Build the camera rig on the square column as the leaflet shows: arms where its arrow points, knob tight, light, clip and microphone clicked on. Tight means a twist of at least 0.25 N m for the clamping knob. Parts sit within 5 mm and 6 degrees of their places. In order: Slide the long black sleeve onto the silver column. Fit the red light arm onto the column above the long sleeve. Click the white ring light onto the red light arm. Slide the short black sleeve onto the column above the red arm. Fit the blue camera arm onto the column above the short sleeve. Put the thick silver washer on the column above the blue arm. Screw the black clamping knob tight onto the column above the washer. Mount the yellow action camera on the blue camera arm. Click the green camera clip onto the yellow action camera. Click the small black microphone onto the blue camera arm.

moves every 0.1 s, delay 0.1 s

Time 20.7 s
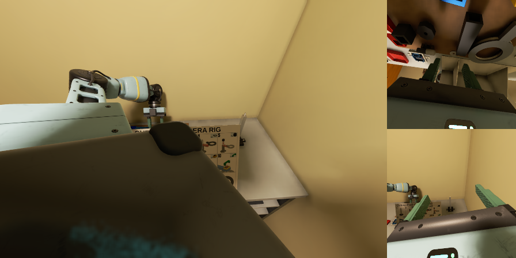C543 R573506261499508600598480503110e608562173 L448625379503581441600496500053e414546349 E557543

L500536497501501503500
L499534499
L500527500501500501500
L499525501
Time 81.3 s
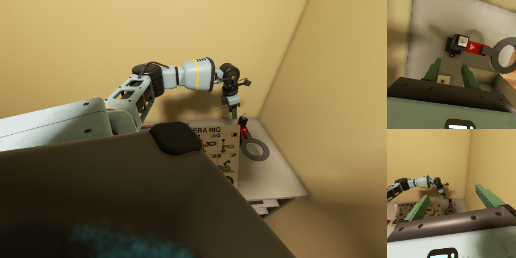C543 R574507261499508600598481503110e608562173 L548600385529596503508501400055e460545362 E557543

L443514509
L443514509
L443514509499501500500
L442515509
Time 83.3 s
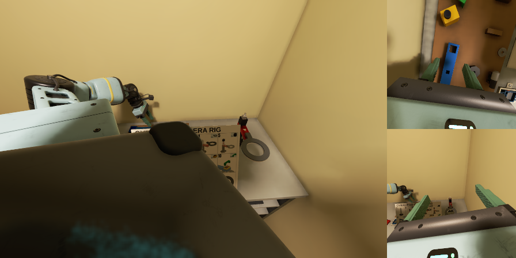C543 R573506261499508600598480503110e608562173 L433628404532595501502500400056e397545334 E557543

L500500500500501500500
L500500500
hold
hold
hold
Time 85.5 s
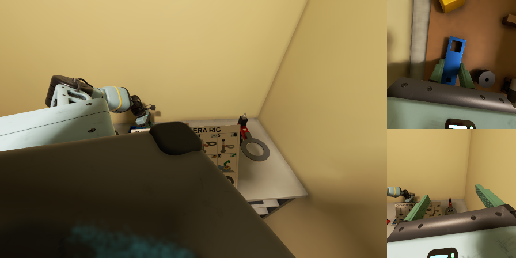C543 R573506261499508600598480503110e608562173 L433644404532595501501500400033e403548341 E557543

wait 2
L500491500
L502481500500499500500
L510470499500496501500
L521463498499493502500e488492488
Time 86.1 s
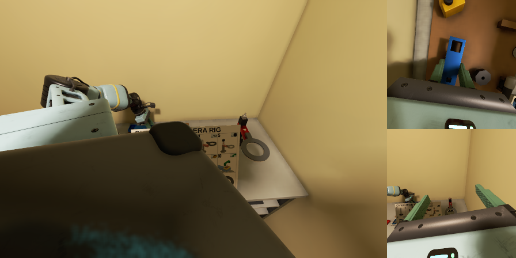C543 R573506261499508600598480503110e608562173 L434639404532595501503500400033e401547339 E557543

L537465497499487503500
L550472497498482503500
L557476496498480503500
L557477496498480503500
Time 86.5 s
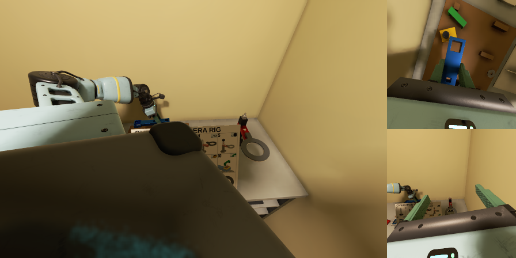C543 R573506261499508600598480503110e608562173 L451626402527596505523499403033e399543337 E557543

L557476495499479503500
L557476495499479502500
L557477496499479502500
L557477496499479502500
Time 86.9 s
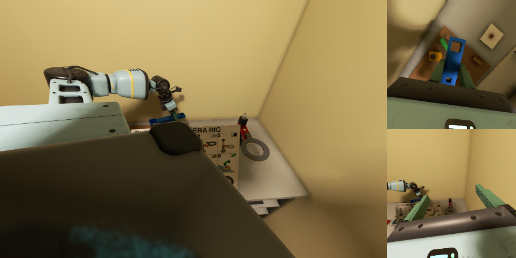C543 R573506261499508600598480503110e608562173 L476615400522597512552499414033e406542343 E557543

L557476496500479502500
L556476496501479501500
L557476495501479501500
L557476495501479501500e548501520
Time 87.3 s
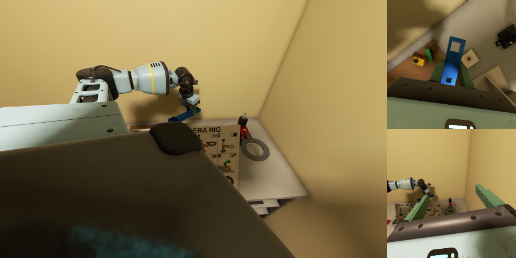C543 R573506261499508600598480503110e608562173 L500605398515597518576500434033e421545353 E557543

L557476496501480500500e554498518
L557475497502480500500
L556477495502480500500
L557476495503479499500
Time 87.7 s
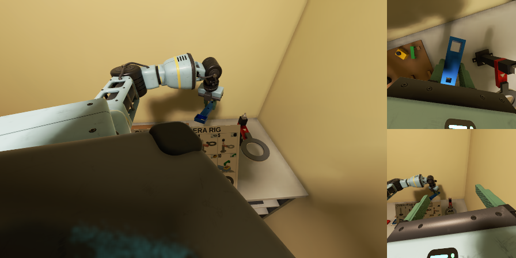C543 R573506261499508600598480503110e608562173 L525595397508597523592502460033e443546360 E557543

L557476493503479499500
L557479489503480499500
L552487478503482499500
L546496466503485499500e546495490
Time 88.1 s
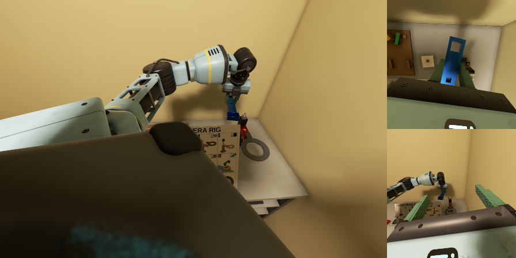C543 R573506261499508600598480503110e608562173 L549586392502596529599501490033e470543361 E557543

L537505457502488499500e536498490
L527511456502491499500
L517515466501494499500
L509517480
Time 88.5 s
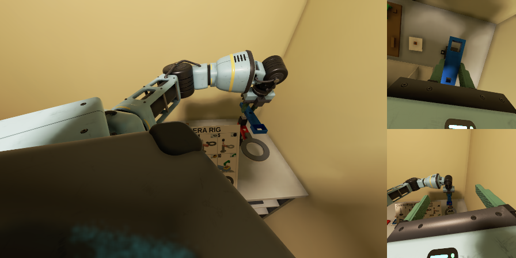C543 R573506261499508600598481503110e608562173 L565589374498594533600500507033e488544356 E557543

L504517492499499499500
L501516498
R500500500 L499509500
L499502500
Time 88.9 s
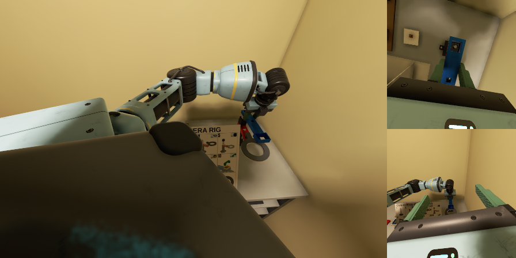C543 R573506261499508600598481503110e608562173 L566596371498595532600499508033e489546356 E557543

hold
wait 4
L500500500
L500503500
L500505499
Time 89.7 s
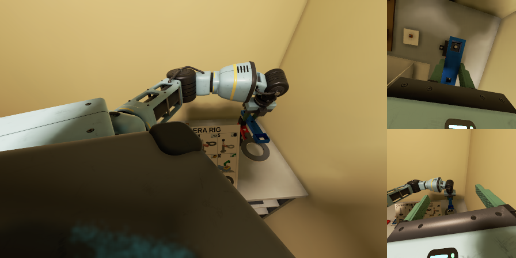C543 R573506261499508600598480503110e608562173 L566596372498595532600499508033e489547356 E557543

L500505499
L501504500
L500505500
L500505500
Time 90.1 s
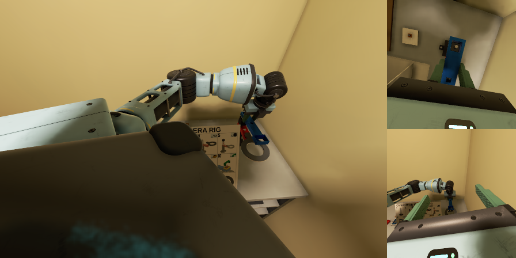C543 R573506261499508600598480503110e608562173 L566598372498595532600499508033e489548356 E557543

L500505500
L500503500
hold
L500501500500500500517
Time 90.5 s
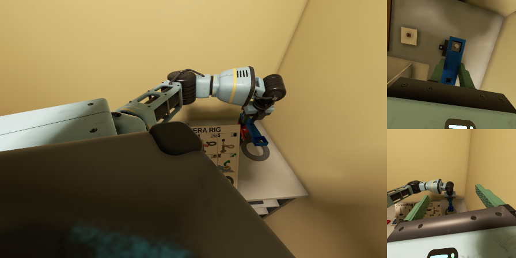C543 R573506261499508600598480503110e608562173 L566600372498595532600499508033e489549356 E557543

hold
hold
hold
hold
hold
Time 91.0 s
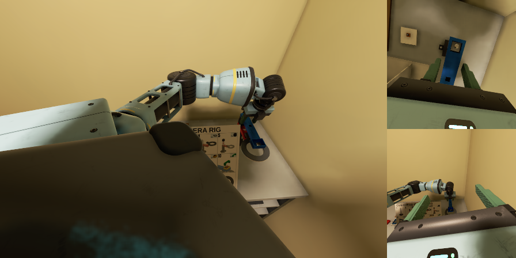C543 R573506261499508600598480503110e608562173 L566601372499595532600499508050e489549356 E557543

L500491499
L498482497500500500503
L485478495498500500500
L468483494496501500500
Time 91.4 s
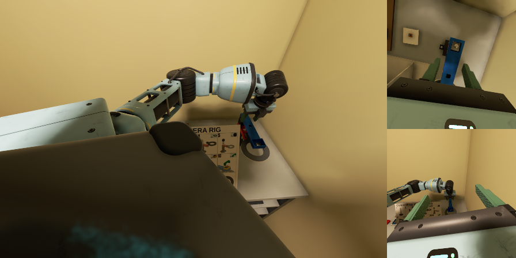C543 R573506261499508600598480503110e608562173 L565596371498595532600499508053e489547356 E557543

L452494494494501500500
L441505494493500500500
L437510494492500500500
L438511493492501500500e436500503
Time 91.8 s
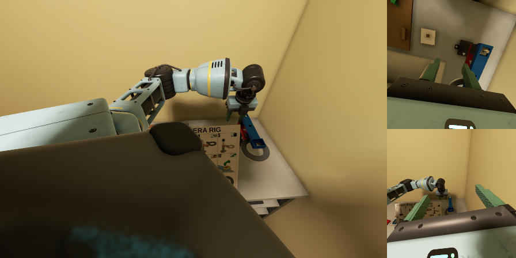C543 R573506261499508600598481503110e608562173 L543594368499597524600499508053e470547361 E557543

L438513493492501500500e436498498
L438514493492501500500
L438517493492501500500
L438519494492500500500
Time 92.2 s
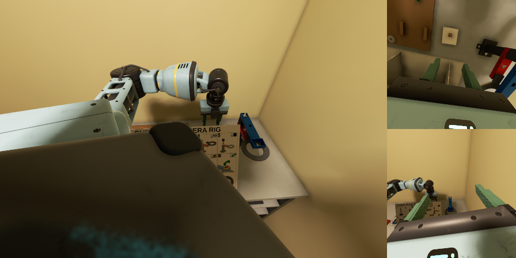C543 R573506261498508600598481503110e608562173 L516600365500599513600499506053e442547360 E557543

L440521494493500500500
L441523493493501500500
L443525493493501500500
L444526494493500500500
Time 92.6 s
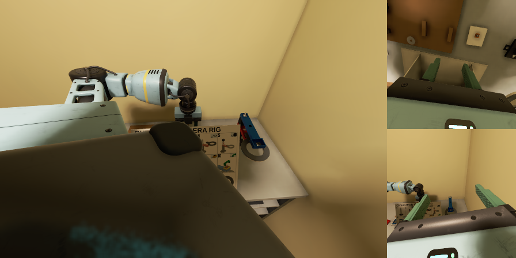C543 R573506261499508600598480503110e608562173 L488611362501600501600499505053e412543348 E557543

L444527495493500500500e463490471
L443528494493501500500
L446527494493501499500
L450525495494501500500
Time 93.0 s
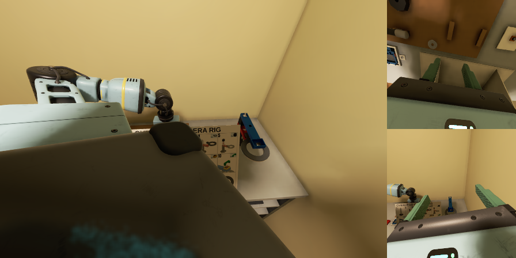C543 R573506261499508600598480503110e608562173 L466622360501600492600500504053e401540338 E557543

L462519496496500500500
L476512498497500500500e490498489
L489505499
hold
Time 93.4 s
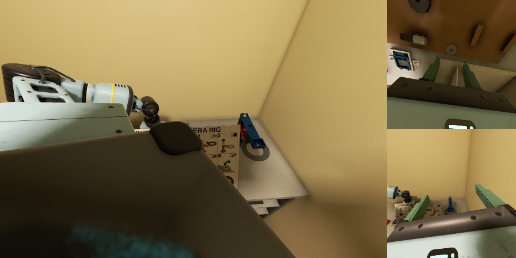C543 R574506261499508600598480503110e608562173 L452629359501599486600499503053e394537331 E557543

L500500500
L500500500
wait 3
L500507500
L500515500
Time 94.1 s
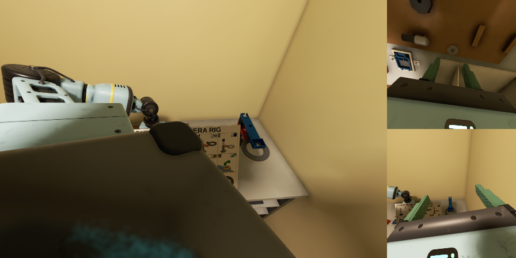C543 R574507261499508600598480503110e608562173 L452630359501599486600499503053e394537331 E557543

L500524500
L500529501
L500527501
L500520500
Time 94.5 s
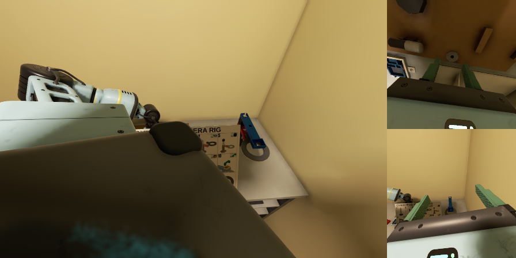C543 R574507261499508600598480503110e608562173 L452642359501599485600500503053e399539336 E557543

L500513500
L500508500
L500504500
hold
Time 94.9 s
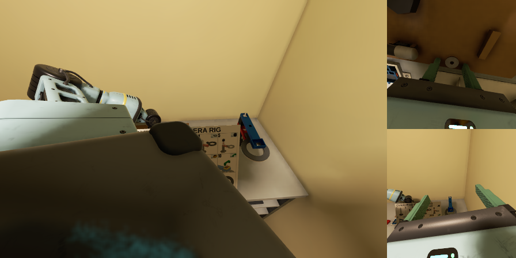C543 R574507261499508600598480503110e608562173 L452646359501599486600500503053e400540338 E557543

hold
L500500500500500500460
L500500500500500500460
L500501500500500500460
L500500500500500500465
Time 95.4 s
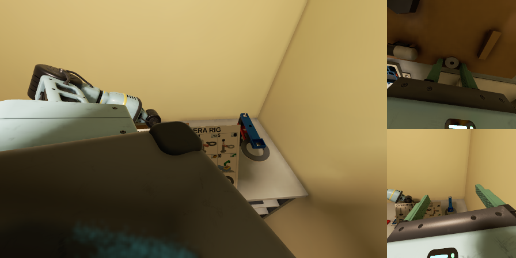C543 R574507261499508600598480503110e608562173 L452646359501599486600500503035e400540338 E557543

hold
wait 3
L500492500
L501482500e490498490
L508471501
